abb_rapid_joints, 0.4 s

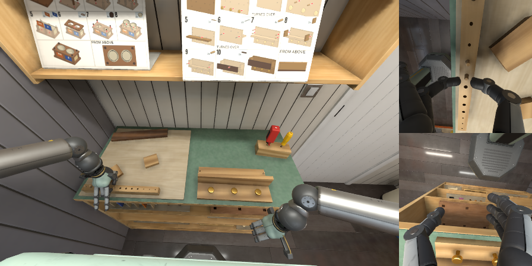R joints 43 66 -89 127 -63 -39 40, 261 -279 900, -1 0 -100, -20 98 1, 83, tips 0 -51 145, 23 50 147, 0 49 147, -23 50 147. L joints 77 70 -111 97 -59 -7 -65, 411 449 924, -4 -1 -100, 100 -1 -4, 16, tips 0 18 129, 23 -102 129, 0 -16 130, -23 -101 131. Torso joints 918. Base. Head 2 47. Camera 133 4 1645, 68 3 -73, 4 -100 0
T_ROB_R: MoveAbsJ [43.1,66.5,-89.2,127.4,-63.5,-38.8,39.8], vmax, fine, tool0;
T_ROB_R: g_MoveTo 82.7;
T_ROB_R: Set_thumb [0.0,-51.0,145.1];
T_ROB_R: Set_index [23.0,49.7,146.6];
T_ROB_R: Set_middle [0.0,49.4,146.7];
T_ROB_R: Set_ring [-23.0,49.8,146.5];
T_ROB_L: MoveAbsJ [76.7,70.3,-110.7,97.3,-59.2,-7.2,-64.8], vmax, fine, tool0;
T_ROB_L: g_MoveTo 15.7;
T_ROB_L: Set_thumb [0.0,17.7,128.8];
T_ROB_L: Set_index [23.0,-102.4,129.2];
T_ROB_L: Set_middle [0.0,-15.7,130.4];
T_ROB_L: Set_ring [-23.0,-101.0,130.7];
Set_torso [918.3];
Set_base [0.0,0.0,0.0];
Set_head [2.3,47.0];

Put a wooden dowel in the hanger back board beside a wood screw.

T_ROB_R: g_MoveTo 83.2;
T_ROB_R: Set_thumb [0.0,-51.4,145.1];
T_ROB_R: Set_index [23.0,50.0,146.6];
T_ROB_R: Set_middle [0.0,49.7,146.7];
T_ROB_R: Set_ring [-23.0,50.1,146.5];
T_ROB_L: MoveAbsJ [75.3,69.5,-111.0,96.0,-57.4,-7.3,-65.4], vmax, fine, tool0;
T_ROB_L: g_MoveTo 15.9;
T_ROB_L: Set_thumb [0.0,17.8,128.8];
T_ROB_L: Set_index [23.0,-102.7,128.8];
T_ROB_L: Set_middle [0.0,-14.9,130.2];
T_ROB_L: Set_ring [-23.0,-103.2,128.5];
Set_base [0.1,0.2,0.0];
Set_head [2.2,47.0];
